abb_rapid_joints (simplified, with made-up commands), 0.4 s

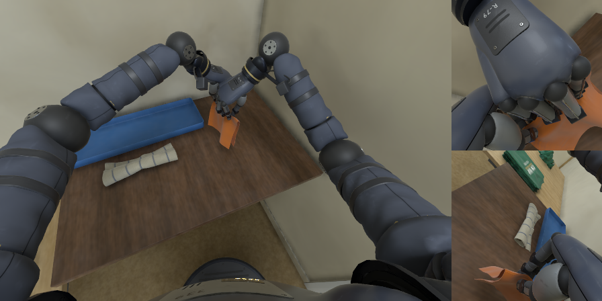R joints 56 15 -33 81 75 -99 -64, 566 -54 197, 17 5 -98, -30 96 0, 0, tips 13 36 125, 20 50 125, 5 51 125, -13 48 122, -28 49 109. L joints 79 15 -72 68 81 -62 -26, 647 -29 197, 16 5 -99, -30 95 0, 0, tips 16 -37 124, 22 -52 126, 4 -52 125, -12 -47 122, -28 -49 110. Torso joints 762. Base. Head -5 53. Camera 124 -6 604, 60 -5 -80, -8 -100 0
T_ROB_R: MoveAbsJ [56.5,15.1,-32.8,81.0,75.3,-99.1,-64.3], v10, fine, tool0;
T_ROB_R: g_MoveTo 0.0;
T_ROB_R: Set_thumb [13.2,35.8,124.6];
T_ROB_R: Set_index [19.6,50.0,125.5];
T_ROB_R: Set_middle [4.6,51.1,125.0];
T_ROB_R: Set_ring [-12.8,47.9,121.9];
T_ROB_R: Set_little [-27.8,49.0,109.1];
T_ROB_L: MoveAbsJ [78.9,14.6,-72.3,68.3,80.7,-62.0,-26.3], v10, fine, tool0;
T_ROB_L: g_MoveTo 0.0;
T_ROB_L: Set_thumb [15.8,-36.8,124.4];
T_ROB_L: Set_index [22.2,-52.1,125.6];
T_ROB_L: Set_middle [4.2,-51.6,125.5];
T_ROB_L: Set_ring [-12.5,-47.3,121.7];
T_ROB_L: Set_little [-27.6,-49.1,109.5];
Set_torso [761.7];
Set_base [0.0,0.0,0.0];
Set_head [-4.6,53.3];

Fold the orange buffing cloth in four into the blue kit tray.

T_ROB_R: Set_thumb [17.2,57.8,116.6];
T_ROB_R: Set_index [19.4,38.1,120.4];
T_ROB_R: Set_middle [4.8,45.7,122.1];
T_ROB_R: Set_ring [-12.4,47.0,122.0];
T_ROB_L: MoveAbsJ [78.8,14.6,-72.3,68.4,80.7,-62.0,-26.4], v10, fine, tool0;
T_ROB_L: Set_thumb [17.3,-58.4,115.9];
T_ROB_L: Set_index [20.2,-40.1,120.5];
T_ROB_L: Set_middle [4.2,-45.4,122.0];
T_ROB_L: Set_ring [-12.4,-47.1,121.6];
T_ROB_L: Set_little [-27.7,-49.0,109.5];
